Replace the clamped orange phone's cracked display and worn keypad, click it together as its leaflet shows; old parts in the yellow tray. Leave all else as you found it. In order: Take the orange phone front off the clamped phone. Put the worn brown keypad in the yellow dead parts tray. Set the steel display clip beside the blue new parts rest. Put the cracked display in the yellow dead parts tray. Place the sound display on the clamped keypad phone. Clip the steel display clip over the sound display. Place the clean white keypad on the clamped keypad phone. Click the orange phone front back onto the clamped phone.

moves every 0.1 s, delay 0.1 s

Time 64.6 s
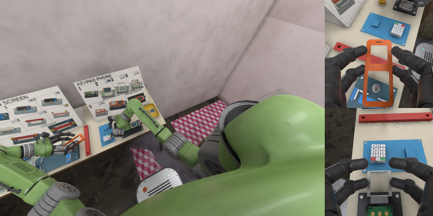C555 R427668319436569468455500589028t518478630i518522631m482525632r482475632e523630285 L378658298547572551573500432038t518527647i518473647m482471647r482529647e419624235

R539490518500499500500r500507497e514502502
R545495521m500492497
R544500521r500508496
R533506516m500491496
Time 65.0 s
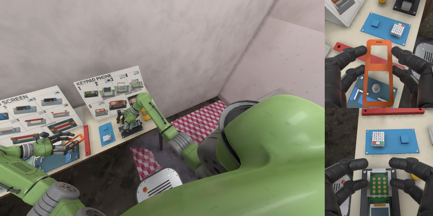C555 R441663326435569468455499589028t518478630i518522631m482525632r482475632e528630286 L378657298547572551573500432038t518527647i518473647m482471647r482529647e419624235

R521510509r500509496
R511507504m500490496r500509496
Rr500510495
Rm500489495
